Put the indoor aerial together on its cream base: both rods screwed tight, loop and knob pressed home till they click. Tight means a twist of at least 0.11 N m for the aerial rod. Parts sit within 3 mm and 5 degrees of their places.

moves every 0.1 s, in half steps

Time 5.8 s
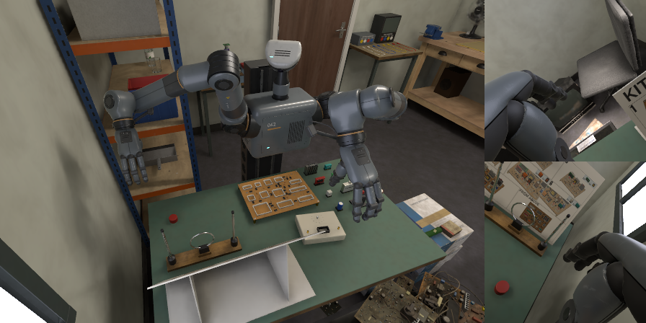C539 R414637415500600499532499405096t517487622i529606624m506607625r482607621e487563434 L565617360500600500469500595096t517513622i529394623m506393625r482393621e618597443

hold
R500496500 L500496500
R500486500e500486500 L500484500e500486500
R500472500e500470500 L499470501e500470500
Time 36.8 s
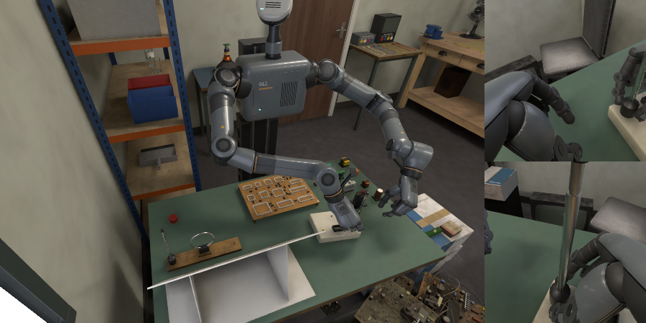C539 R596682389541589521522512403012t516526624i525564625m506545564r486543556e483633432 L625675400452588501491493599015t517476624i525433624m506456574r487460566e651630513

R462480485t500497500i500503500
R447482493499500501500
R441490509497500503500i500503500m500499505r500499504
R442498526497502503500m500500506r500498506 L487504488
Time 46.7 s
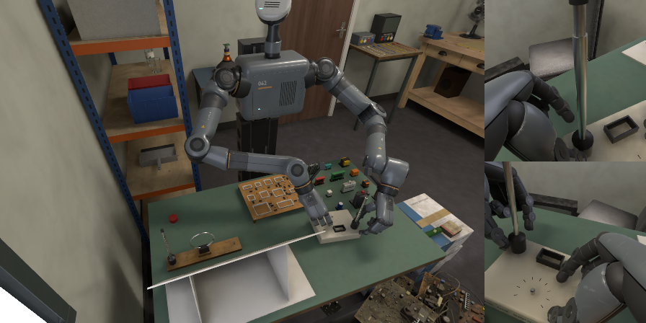C539 R573684398540591513520505402017t516523624i526570625m506544575r487540566e460636437 L602682388452588502491493599023t518484624i525433625m506456575r487459567e641637498

R497536494 L510506552t499491499
Rt497492501 L475504548t500498500
L451502515
Rt498493501 L442504510t501502500i500502500
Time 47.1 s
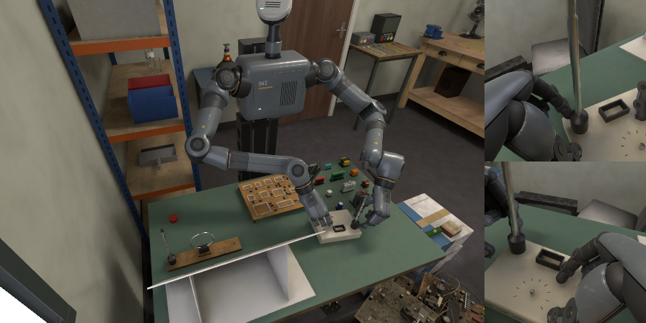C539 R573684397539591513520506402018t516521624i525569625m506544575r487540566e460636437 L602682395452588500490494599019t516475623i526423625m506456575r487459567e644638506

Rt498494501 L444506517i499509499
Rt498495500 L472506480i499512499
Rt498496500 L495504434i499508499
L518504438
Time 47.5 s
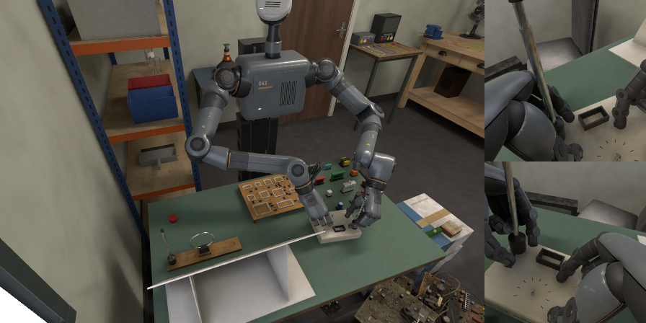C539 R573684397539591513520506402018t516522624i526570625m506544575r487540566e460636437 L595682392452588501490493599014t517476623i525434625m506457574r487459567e641640502

L541504467i500499500
Rt499496501 L553504475i500497500
Ri501515501 L555502463t497495500i500497501
L535502464t497490499
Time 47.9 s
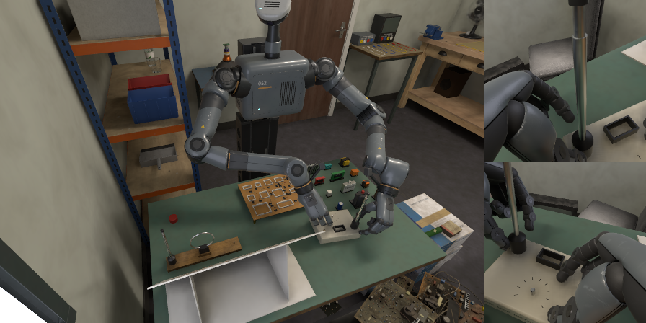C539 R573684398540591513520505402017t516523624i526571625m506544575r487540566e460636437 L603682387452588502491493599022t516482624i525432625m506456575r487459567e641638498

Rt499495500i501513500 L510504477t500490499i500499500
Rt499496500i501513501 Lt501498500
Rt499497500i501513501 Lt501501500
Rt499498500
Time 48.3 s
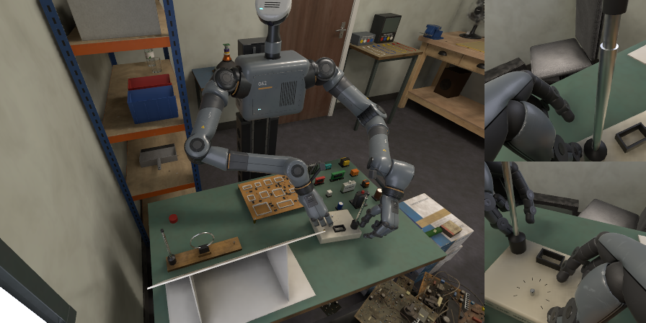C539 R573684397540591514520506402019t516522624i526570625m506544575r487540566e460636437 L604682384452588502491493599014t517474624i525432625m506456575r487459567e640637496

Ri501512502
L502508491
Rt499499501i501511502 L502510491
hold
